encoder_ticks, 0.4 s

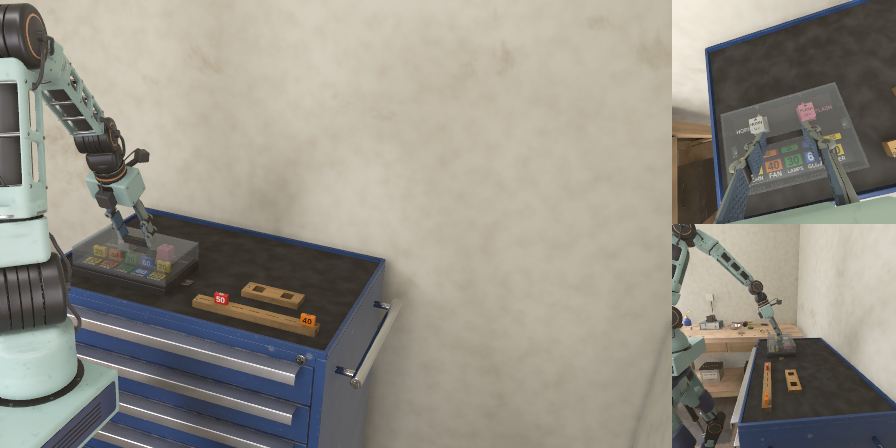R joints -46 16 -28 120 -2 21 22, 525 140 1055, 44 0 -90, -1 -100 -1, 59. Torso joints 411. Base. Camera -683 -659 1700, 89 25 -39, 31 -95 9
1530,2233,1725,3410,2025,2290,2299,59,411,0,0,2048

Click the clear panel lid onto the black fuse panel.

1551,2260,1743,3412,2045,2264,2282,50,410,0,0,2048
